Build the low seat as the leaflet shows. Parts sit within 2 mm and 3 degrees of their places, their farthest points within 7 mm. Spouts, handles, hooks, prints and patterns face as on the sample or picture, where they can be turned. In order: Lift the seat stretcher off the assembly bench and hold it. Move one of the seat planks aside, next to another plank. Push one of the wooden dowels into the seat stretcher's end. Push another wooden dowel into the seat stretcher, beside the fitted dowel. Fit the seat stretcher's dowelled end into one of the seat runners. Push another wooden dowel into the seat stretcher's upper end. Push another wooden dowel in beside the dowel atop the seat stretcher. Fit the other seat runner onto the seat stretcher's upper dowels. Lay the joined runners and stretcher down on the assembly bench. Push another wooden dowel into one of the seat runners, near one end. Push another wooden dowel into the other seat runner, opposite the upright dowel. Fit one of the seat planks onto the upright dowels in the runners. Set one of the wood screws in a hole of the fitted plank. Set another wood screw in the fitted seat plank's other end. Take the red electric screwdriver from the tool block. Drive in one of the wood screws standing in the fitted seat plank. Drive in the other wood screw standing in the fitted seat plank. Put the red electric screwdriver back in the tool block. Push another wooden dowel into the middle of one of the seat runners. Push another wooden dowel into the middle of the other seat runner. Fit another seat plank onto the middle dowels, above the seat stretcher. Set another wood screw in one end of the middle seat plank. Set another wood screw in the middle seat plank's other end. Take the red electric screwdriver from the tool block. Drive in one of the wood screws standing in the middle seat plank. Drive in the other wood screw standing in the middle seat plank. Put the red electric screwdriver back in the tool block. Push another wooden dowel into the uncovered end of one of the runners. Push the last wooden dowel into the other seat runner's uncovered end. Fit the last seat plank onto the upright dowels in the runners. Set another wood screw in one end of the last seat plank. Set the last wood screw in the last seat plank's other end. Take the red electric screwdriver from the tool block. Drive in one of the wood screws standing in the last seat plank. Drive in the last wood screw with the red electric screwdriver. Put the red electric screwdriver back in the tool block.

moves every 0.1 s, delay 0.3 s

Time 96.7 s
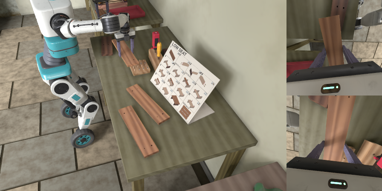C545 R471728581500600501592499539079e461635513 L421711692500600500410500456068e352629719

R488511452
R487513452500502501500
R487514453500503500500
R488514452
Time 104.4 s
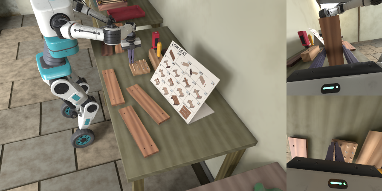C545 R480741578500600500596500529006e462649509 L457720622530499404404501470068e370695706

R493468510
R488464518e501481509
R483464525500500500500
R482463528
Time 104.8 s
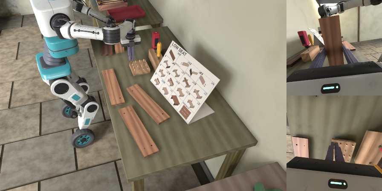C545 R480736578500600500596500529006e461647508 L457720622530499404404501470068e370695706

R482463528
R482464528
R481464528
R481463528
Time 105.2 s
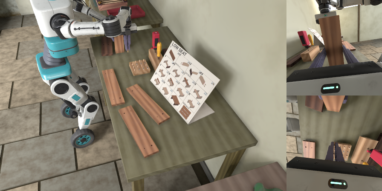C545 R474720587500600500596500529006e462639514 L457720622530499404404501470068e370695706

R482463528e497478526
R482464528e495476527
R482465528
R483467526
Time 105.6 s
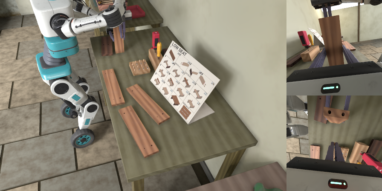C545 R465701600500600500596500529006e463631525 L457720622530499404404501470068e370695706

R484471525
R486480522
R488489518
R493496510
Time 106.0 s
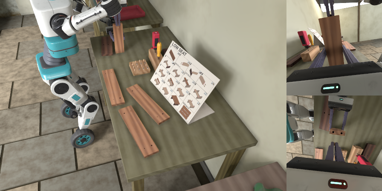C545 R458687611500600500596500529006e460621537 L457720622530499404404501470068e370695706

R498499503
R501500500
hold
hold
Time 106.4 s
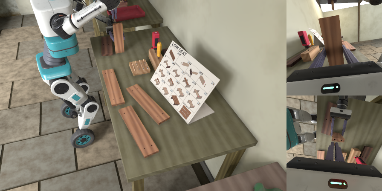C545 R452680620500600500596500529006e458618545 L457720622530499404404501470068e370695706

hold
hold
R499508504
R499515507
R499515505
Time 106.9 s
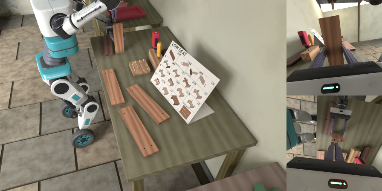C545 R452680620500600500596500529006e458618545 L457720622530499404404501470068e369695706

R500510502
R500507501
R500506500
hold
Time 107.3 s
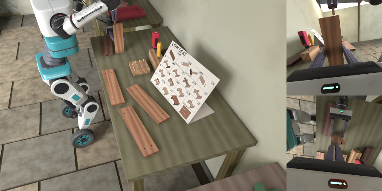C545 R452685622500600500596500529006e459620547 L457720622530499404404501470068e369695706

hold
R500501500
hold
R500502500
R500507500
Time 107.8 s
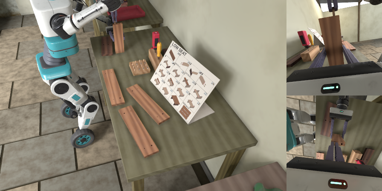C545 R452686622500600500596500529006e460621547 L457720621530500404404501470068e370694706

R500512500
R500515500
R500516500
R500513499
hold
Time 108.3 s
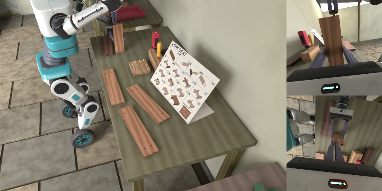C545 R452688622500600500596500529006e460622547 L457720622530499404404501470068e370694706

hold
R500513499
R500512499
R500507499
R500502499499500501510
R500500499
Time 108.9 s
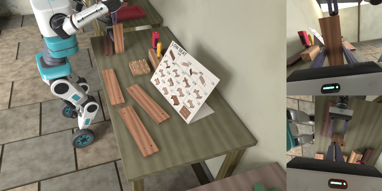C545 R452689622501600501596499529006e460622547 L457720622530499405405501470068e370695706

hold
hold
hold
hold
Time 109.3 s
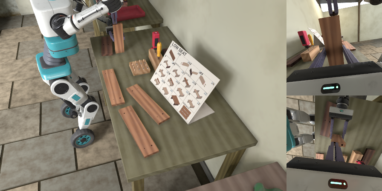C545 R452689622500600501596500529008e460622547 L457720622530499405405501470068e369695706

R500499500
R500491500
R502484498e496491497
R511488488e498494487
R520497477
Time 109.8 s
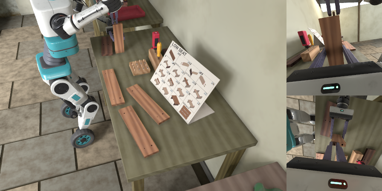C545 R452689622500600500596500529016e460622547 L457720622530499404404501470068e369695706

R523512473
R521525475 L500502500
R521533475
R522535473
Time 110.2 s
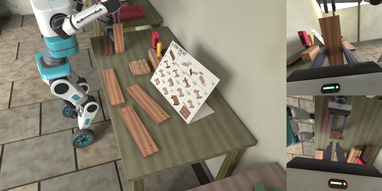C545 R457685615500600501596500529016e460621541 L457720622530499404404501470068e369695706

R523536472
R523536473
R523536473e500516477
R523535472
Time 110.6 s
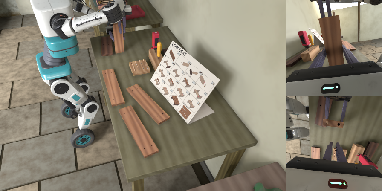C545 R467700604500600500596500529016e463629530 L457720622530499405405501470068e369694706

R523535472
R524536473
R524536473
R522534474
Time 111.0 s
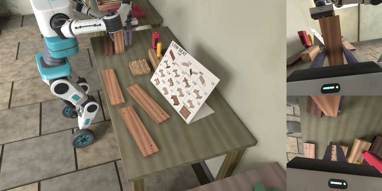C545 R477715591500600500596500529016e463637519 L457720622530499405405501470068e369694706

R516525480
R510516487
R505507495
R502502499
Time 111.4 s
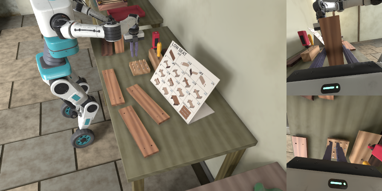C545 R486731580499600500596501529016e462645511 L457720622530500405405501470068e369694706

hold
hold
hold
R500503502
R499507504
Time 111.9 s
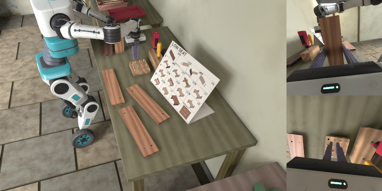C545 R488733578500600500596500529016e462647510 L457720622530499404404501470068e369694706

R499510505
R499512505
R500513503
R500512501e502501505
R500507500
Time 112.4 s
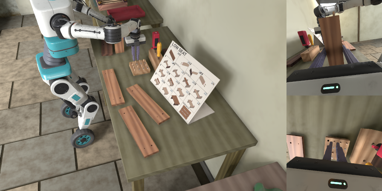C545 R488735579500600500596500529016e462648511 L457720622530499404404501470068e369694706

hold
R500500500
R500500500500500500484
hold
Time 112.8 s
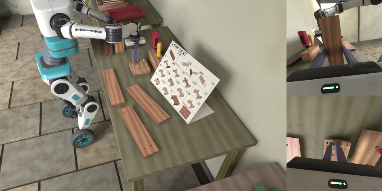C545 R488740580500600500596500529016e463649513 L457720622530499404404501470068e369694706

hold
hold
hold
hold
hold
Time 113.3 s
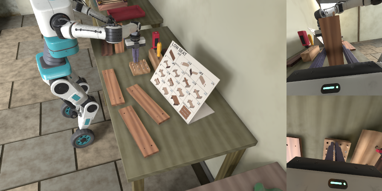C545 R488740580500600500596500529006e463649513 L457720622530499404404501470068e369694706

hold
R500493500
R499484501
R497474505
R494467511
R488464519
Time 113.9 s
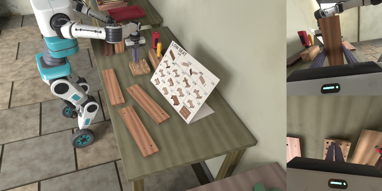C545 R488740580500600500596500529006e463649513 L457720622530499404404501470068e369694706

R484464525
R482464528
R482463528
R483463528e500478523
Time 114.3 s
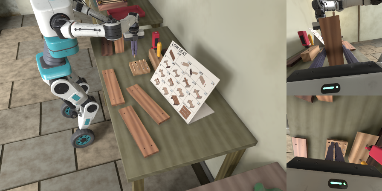C545 R485726585500600501596500529006e463643514 L457720622530499404404501470068e369694706

R483464528
R482464529
R482464528
R482463528
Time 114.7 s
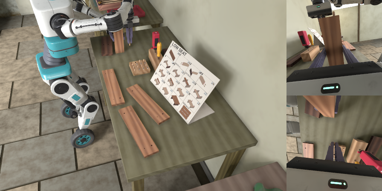C545 R477709597500600500596500529006e464635523 L457720622530499404404501470068e369694706

R483464528
R484467527
R485471525
R486480522
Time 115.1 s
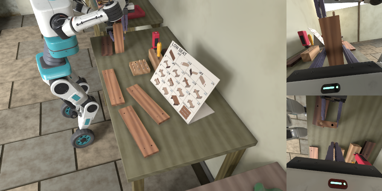C545 R469693609500600500596500529006e462627534 L457720622530499404404501470068e369695706

R489489518
R494496510
R498499503
hold
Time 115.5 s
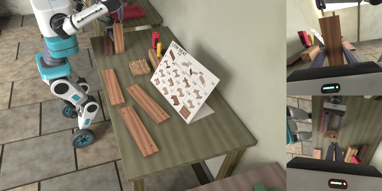C545 R463681619500600500596500529006e460621546 L457720622530499404404501470068e369695706

hold
hold
R500509504e500500502
R499516507
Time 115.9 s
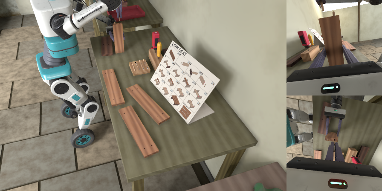C545 R460679623500600500596500529006e459620548 L457720622530499404404501470068e369694706

R499514505
R500509502
R500507500
R500506500
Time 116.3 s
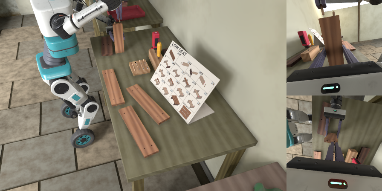C545 R460684625500600500596500529006e459620549 L457720622530499404404501470068e369694706

R500504500
hold
hold
R500507500
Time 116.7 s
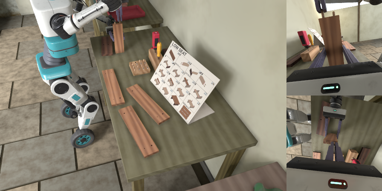C545 R460686625500600500596500529006e460622550 L457720622529499404404501470068e369694706

R500513500
R500515500
R500516500
R500514500
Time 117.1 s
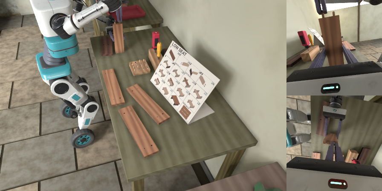C545 R460688625501600500596499529006e460622549 L457720622530499404404501470068e369694706

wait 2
R500507499
R500502500499500501510
R500501500
hold
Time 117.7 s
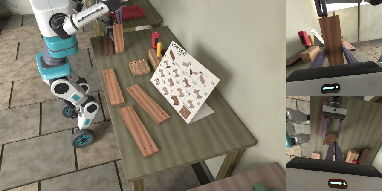C545 R460689625501600501596499529006e461623549 L457720622530499404404501470068e370695706

hold
R500500500
hold
R500498500
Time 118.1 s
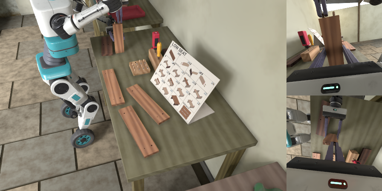C545 R460689625500600500596500529008e460623550 L457720622530499404404501470068e369695706

R501491500 L499499504
R502484498 L498495509
R505486488500504500500 L497489519
R510494477500508500540 L498484528
R514509470500510500540 L499483536
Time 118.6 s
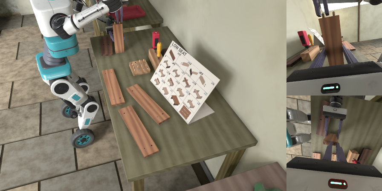C545 R460688625500600500596500529016e460623550 L456720622530500404404501470068e369694707

R516523468500511500540e504508468 L500483540
R516530467500512500540 L501483543
R516530466500512500540 L500482543
R515531465500512500539 L500483542e499487506
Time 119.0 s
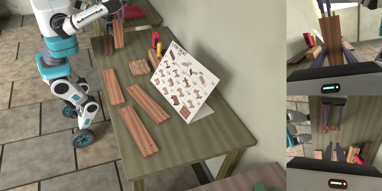C545 R464686616500600500598500519022e461623541 L456715634530500404404500470068e366690711

R516532466499512500500 L500484540e501487505
R516531466499512500500 L501488530
R516531466500512500500 L501493519
R516531465500512500500 L500497508
